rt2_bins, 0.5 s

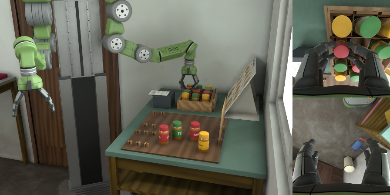R 461 -260 1021, 0 0 -100, 0 100 0, 126, tips 18 -74 147, 18 74 147, -18 74 147, -18 -74 147. L 45 622 887, 0 0 -100, 55 84 0, 30, tips 19 23 146, 18 -23 146, -18 -22 146, -18 23 146. Base. Camera 1774 -181 1502, -90 28 -33, 30 95 -2

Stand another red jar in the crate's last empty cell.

0 128 128 128 128 128 128 0 128 128 128 128 128 128 128 128 128 128 128 128 128 128 138 128 128 128 173 128 129 128 128 127 128 128 127 128 128 129 128 128 128 128
